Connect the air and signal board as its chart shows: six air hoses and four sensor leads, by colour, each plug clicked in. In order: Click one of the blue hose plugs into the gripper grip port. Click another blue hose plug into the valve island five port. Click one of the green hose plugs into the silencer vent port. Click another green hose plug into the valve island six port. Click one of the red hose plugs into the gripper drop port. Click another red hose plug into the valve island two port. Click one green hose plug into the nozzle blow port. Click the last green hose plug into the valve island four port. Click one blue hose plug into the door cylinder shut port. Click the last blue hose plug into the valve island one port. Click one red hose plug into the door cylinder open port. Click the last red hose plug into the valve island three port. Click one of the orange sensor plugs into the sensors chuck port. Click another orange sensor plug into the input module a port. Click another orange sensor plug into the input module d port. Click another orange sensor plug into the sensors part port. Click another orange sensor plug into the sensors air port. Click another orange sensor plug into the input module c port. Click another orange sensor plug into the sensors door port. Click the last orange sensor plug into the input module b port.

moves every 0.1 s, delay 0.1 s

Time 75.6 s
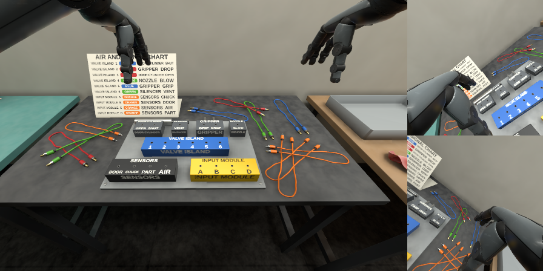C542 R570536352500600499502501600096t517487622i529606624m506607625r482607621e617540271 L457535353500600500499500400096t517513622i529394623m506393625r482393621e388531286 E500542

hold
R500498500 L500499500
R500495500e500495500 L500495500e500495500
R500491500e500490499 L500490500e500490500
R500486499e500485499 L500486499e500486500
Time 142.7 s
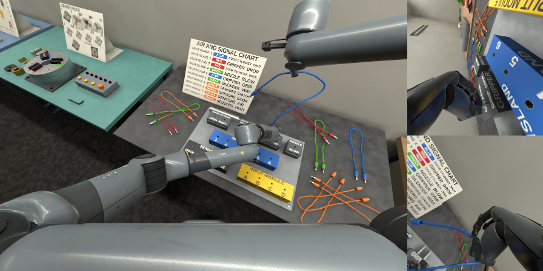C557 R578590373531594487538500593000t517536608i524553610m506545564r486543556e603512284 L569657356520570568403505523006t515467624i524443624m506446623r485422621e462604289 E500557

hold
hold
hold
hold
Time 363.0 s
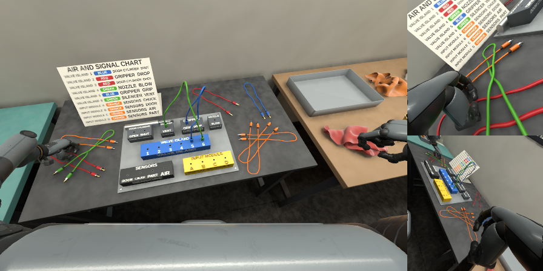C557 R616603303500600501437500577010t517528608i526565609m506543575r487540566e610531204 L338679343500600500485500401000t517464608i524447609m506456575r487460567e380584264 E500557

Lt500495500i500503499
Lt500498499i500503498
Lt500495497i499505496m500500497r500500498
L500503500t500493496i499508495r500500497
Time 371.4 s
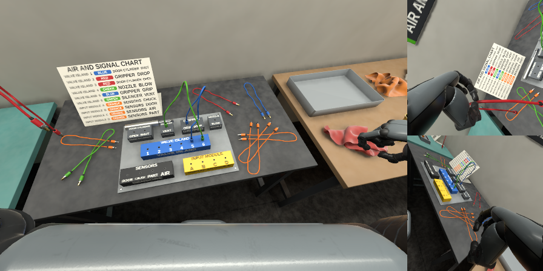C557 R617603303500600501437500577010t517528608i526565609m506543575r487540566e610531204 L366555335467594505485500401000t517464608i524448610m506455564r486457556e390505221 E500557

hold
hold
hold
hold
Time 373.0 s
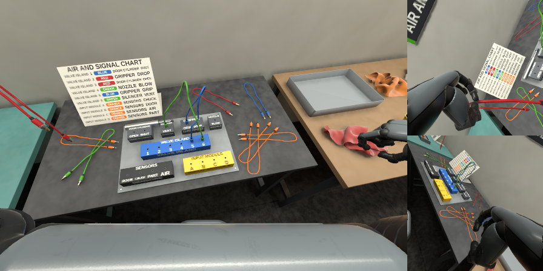C557 R617603303500600501437500577010t517528608i526565609m506543575r487540566e610531204 L366555335467594505485500401000t517464608i524448610m506455564r486457556e390505221 E500557

hold
hold
hold
hold
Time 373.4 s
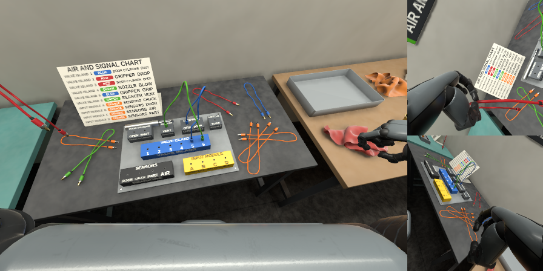C557 R617603303500600501437500577010t517528608i526565609m506543575r487540566e610531204 L366555335467594505485500401000t517464608i524448610m506455564r486457556e390505221 E500557

hold
hold
hold
hold
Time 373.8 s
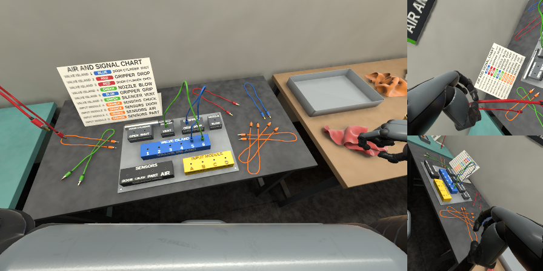C557 R617603303500600501437500577010t517528608i526565609m506543575r487540566e610531204 L366555335467594505485500401000t517464608i524448610m506455564r486457556e390505221 E500557

hold
hold
hold
hold
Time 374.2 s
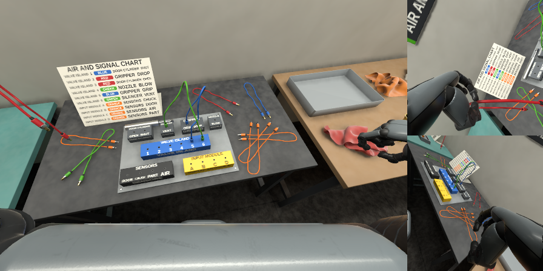C557 R617603303500600501437500577010t517528608i526565609m506543575r487540566e610531204 L366555335467594505485500401000t517464608i524448610m506455564r486457556e390505221 E500557

hold
hold
hold
hold
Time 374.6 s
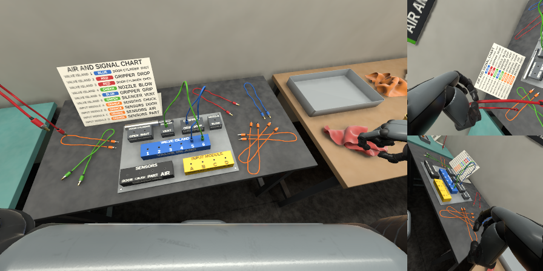C557 R617603303500600501437500577010t517528608i526565609m506543575r487540566e610531204 L366555335467594505485500401000t517464608i524448610m506455564r486457556e390505221 E500557

hold
hold
hold
hold
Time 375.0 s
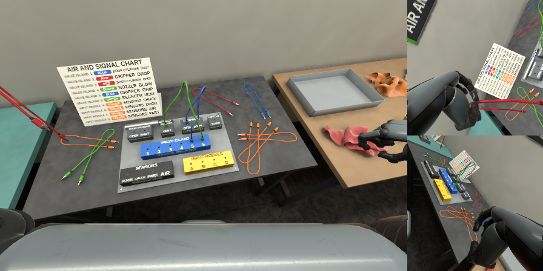C557 R617603303500600501437500577010t517528608i526565609m506543575r487540566e610531204 L366555335467594505485500401000t517464608i524448610m506455564r486457556e390505221 E500557

hold
hold
hold
hold
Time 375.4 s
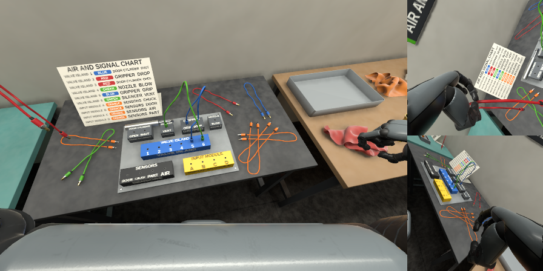C557 R617603303500600501437500577010t517528608i526565609m506543575r487540566e610531204 L366555335467594505485500401000t517464608i524448610m506455564r486457556e390505221 E500557

hold
hold
hold
hold
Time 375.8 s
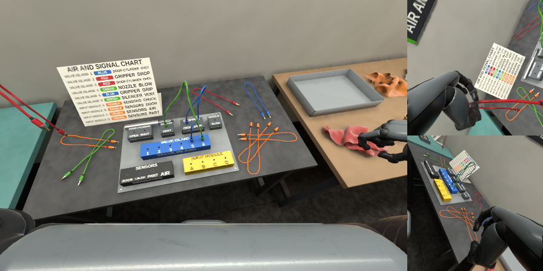C557 R617603303500600501437500577010t517528608i526565609m506543575r487540566e610531204 L366555335467594505485500401000t517464608i524448610m506455564r486457556e390505221 E500557

hold
hold
hold
hold
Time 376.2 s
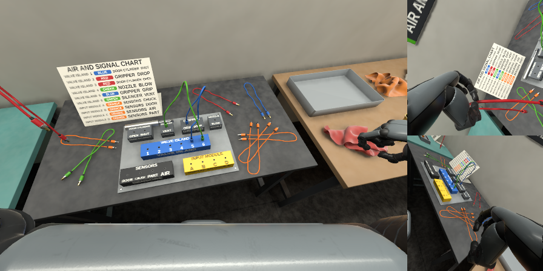C557 R617603303500600501437500577010t517528608i526565609m506543575r487540566e610531204 L366555335467594505485500401000t517464608i524448610m506455564r486457556e390505221 E500557

hold
hold
hold
hold
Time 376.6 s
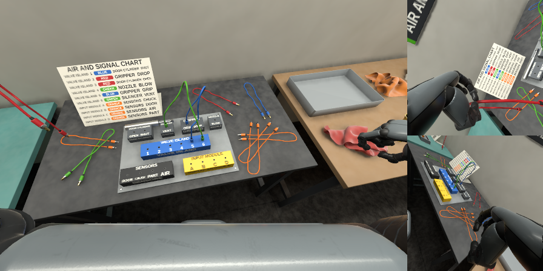C557 R617603303500600501437500577010t517528608i526565609m506543575r487540566e610531204 L366555335467594505485500401000t517464608i524448610m506455564r486457556e390505221 E500557

hold
hold
hold
hold
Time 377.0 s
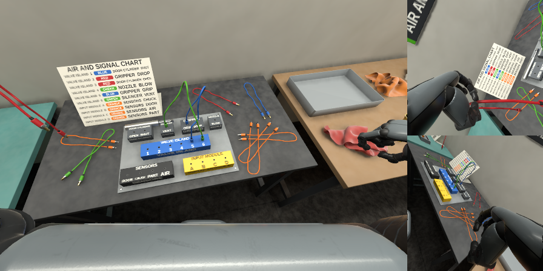C557 R617603303500600501437500577010t517528608i526565609m506543575r487540566e610531204 L366555335467594505485500401000t517464608i524448610m506455564r486457556e390505221 E500557

hold
hold
hold
hold
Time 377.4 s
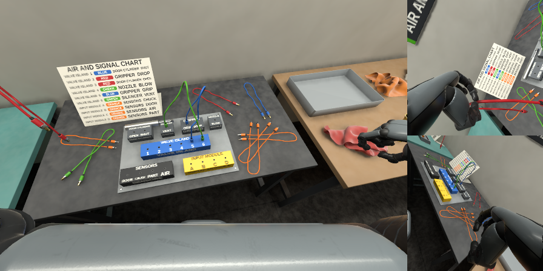C557 R617603303500600501437500577010t517528608i526565609m506543575r487540566e610531204 L366555335467594505485500401000t517464608i524448610m506455564r486457556e390505221 E500557

hold
hold
hold
hold
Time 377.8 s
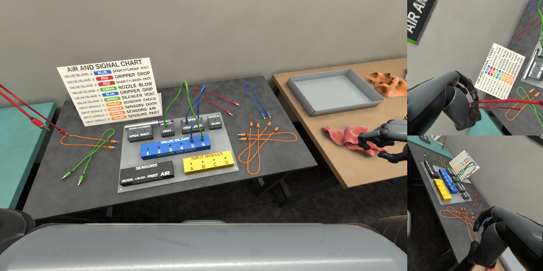C557 R617603303500600501437500577010t517528608i526565609m506543575r487540566e610531204 L366555335467594505485500401000t517464608i524448610m506455564r486457556e390505221 E500557

hold
hold
hold
hold
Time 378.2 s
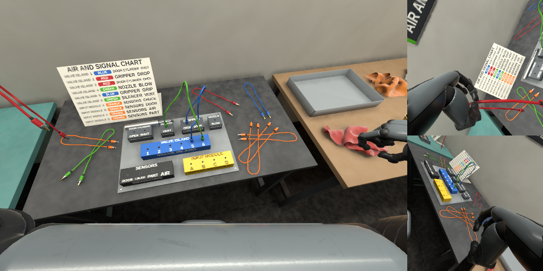C557 R617603303500600501437500577010t517528608i526565609m506543575r487540566e610531204 L366555335467594505485500401000t517464608i524448610m506455564r486457556e390505221 E500557

hold
Rt500499501i500502503m500500501
Rt500493508i501511511m500502513r500499506
Rt500478515i502527516m500513533r501500526
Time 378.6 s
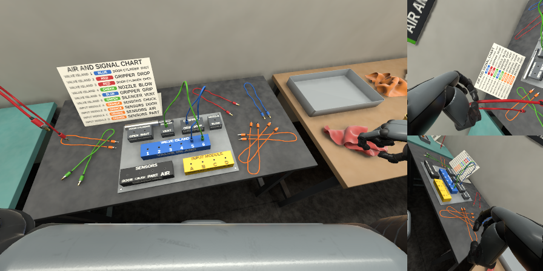C557 R617603303500600501437500577011t517527608i526566611m506543576r487540567e610531204 L366555335467594505485500401000t517464608i524448610m506455564r486457556e390505221 E500557

Rt500466513i503535511m500542545r499526550
Rt501470507i503529503m500555535r495563547
Rt500479500m500548517r495565528
Rm500528503r497537507
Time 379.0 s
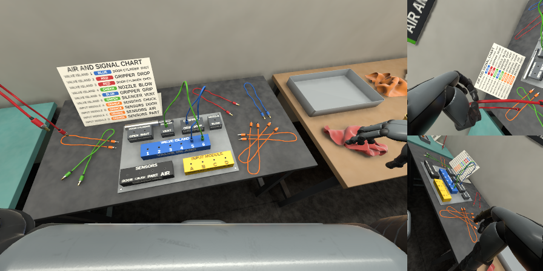C557 R617603303500600501437500577085t517493623i529603624m506587624r485578622e610531204 L366555335467594505485500401000t517464608i524448610m506455564r486457556e390505221 E500557

Rt500496499m500513500r499515498
Ri500501500r499506499
hold
hold
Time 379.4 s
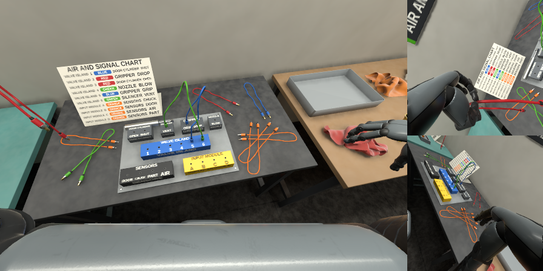C557 R617603303500600501437500577096t517487622i529606623m506607625r482605622e610531204 L366555335467594505485500401000t517464608i524448610m506455564r486457556e390505221 E500557

hold
hold
hold
hold
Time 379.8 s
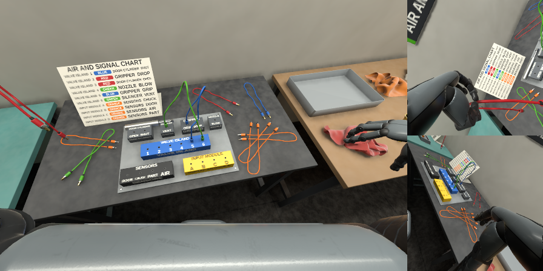C557 R617603303500600501437500577096t517487622i529606623m506607625r482607621e610531204 L366555335467594505485500401000t517464608i524448610m506455564r486457556e390505221 E500557

hold
hold
hold
hold
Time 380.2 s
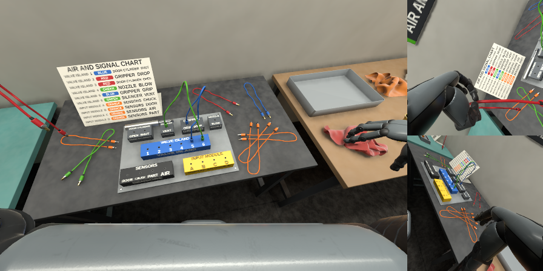C557 R617603303500600501437500577096t517487622i529606623m506607625r482607621e610531204 L366555335467594505485500401000t517464608i524448610m506455564r486457556e390505221 E500557

hold
hold
hold
hold
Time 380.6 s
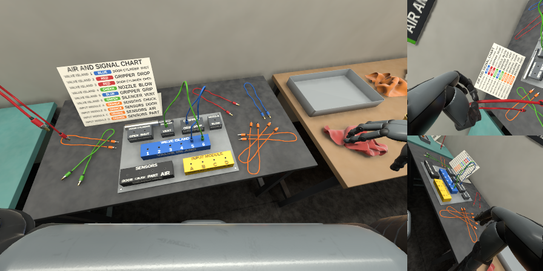C557 R617603303500600501437500577096t517487622i529606623m506607625r482607621e610531204 L366555335467594505485500401000t517464608i524448610m506455564r486457556e390505221 E500557

hold
hold
hold
hold
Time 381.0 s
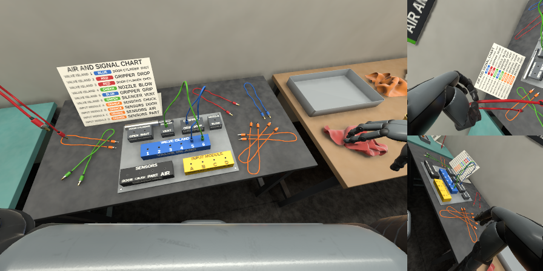C557 R617603303500600501437500577096t517487622i529606623m506607625r482607621e610531204 L366555335467594505485500401000t517464608i524448610m506455564r486457556e390505221 E500557

hold
hold
hold
hold
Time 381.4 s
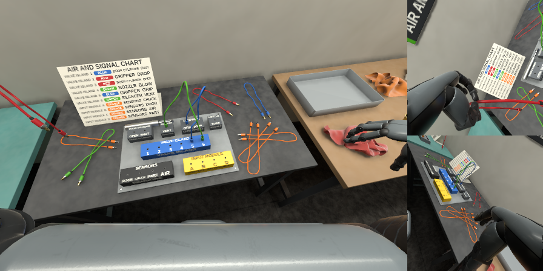C557 R617603303500600501437500577096t517487622i529606623m506607625r482607621e610531204 L366555335467594505485500401000t517464608i524448610m506455564r486457556e390505221 E500557

hold
hold
hold
hold
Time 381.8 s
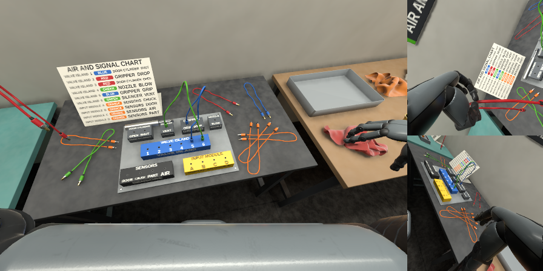C557 R617603303500600501437500577096t517487622i529606623m506607625r482607621e610531204 L366555335467594505485500401000t517464608i524448610m506455564r486457556e390505221 E500557

hold
hold
hold
hold
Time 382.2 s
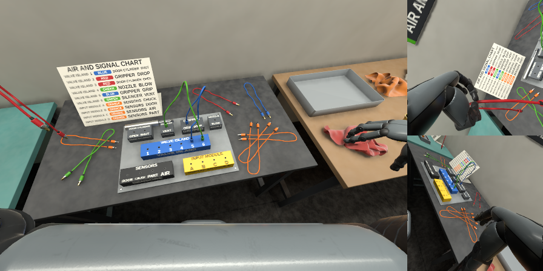C557 R617603303500600501437500577096t517487622i529606623m506607625r482607621e610531204 L366555335467594505485500401000t517464608i524448610m506455564r486457556e390505221 E500557

hold
hold
hold
hold
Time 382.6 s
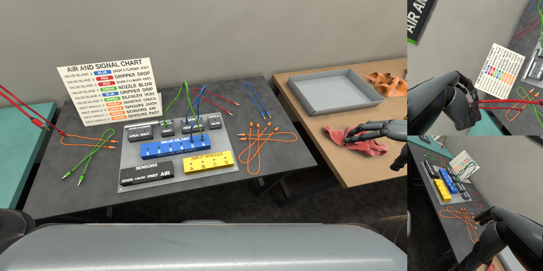C557 R617603303500600501437500577096t517487622i529606623m506607625r482607621e610531204 L366555335467594505485500401000t517464608i524448610m506455564r486457556e390505221 E500557

hold
hold
hold
hold
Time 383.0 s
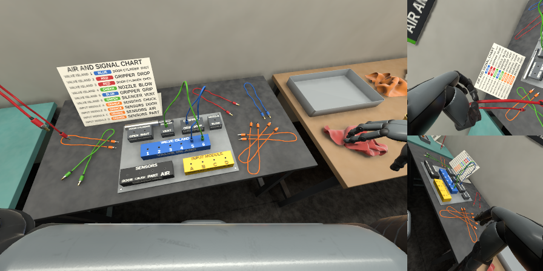C557 R617603303500600501437500577096t517487622i529606623m506607625r482607621e610531204 L366555335467594505485500401000t517464608i524448610m506455564r486457556e390505221 E500557

hold
hold
hold
hold
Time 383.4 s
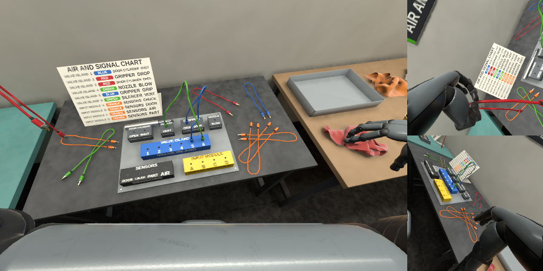C557 R617603303500600501437500577096t517487622i529606623m506607625r482607621e610531204 L366555335467594505485500401000t517464608i524448610m506455564r486457556e390505221 E500557

Rt500504501i500496501m500495499r500496500 L510499502e497503500
Rt500510502i499490502m500490500r501490500 L521499504500499500500e495506500
Rt500511502i499489501m500489500r501489499 L525499504e494507501
Rt500512501i499487500m500488500r501490499 L525500504e493508502
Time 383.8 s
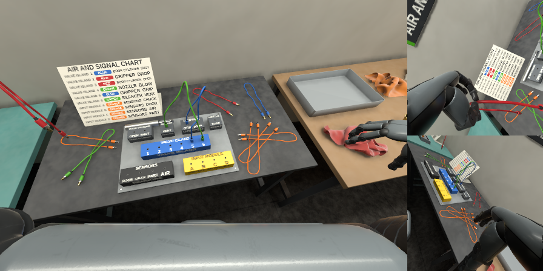C557 R617603303500600501437500577090t517493623i528599625m506600625r483600622e610531204 L371555336466594505486500401000t517464608i524448610m506455564r486457556e389506221 E500557

Rt500511500i499490500m500488500r501489500 L525500504500499500500e495505504
Rt500510500i499489500m500488500r501488500 L526500505
Rt500510500i499489500m500488500r501488500 L534500506500498500500
Rt500511500i499489500m500488500r501488500 L544500508500498500500
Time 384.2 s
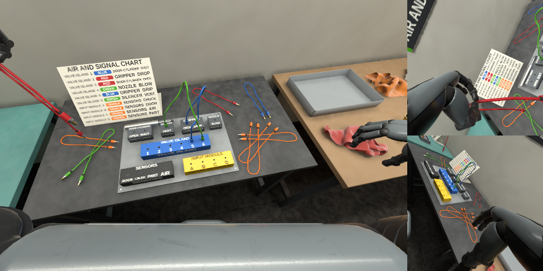C557 R617603303500600501437500577063t517506624i527585625m506586625r484586621e610531204 L383555338466594504487500401000t517464608i524448610m506455564r486457556e387508223 E500557

Rt500510500i499489500m500488500r501488500 L549500508500498500500
Rt500509500i499488500m500488500r501488500 L549499508500498499500
Rt500509500i499494500m500495500r500495500 L549499507500498499500
Rt500509500i499494500m500495500r500495500 L548501505500498499500
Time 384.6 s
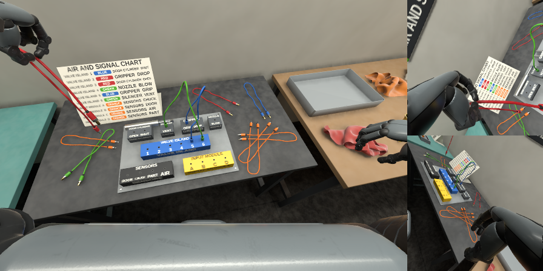C557 R616603303500600501437500577037t517518624i526571625m506571625r485571621e610531204 L404554341466594503491500400000t517464608i524448610m506455564r486457556e383510231 E500557

Rt500502499i500497499r500497500 L547501502500498500500
Rt500501500i500498500r500498500 L545500499500497500500
Rt500502500i500498500r500499500 L545501498500497499500
Rt500507499i500497499m500499499 L547501497500498499500
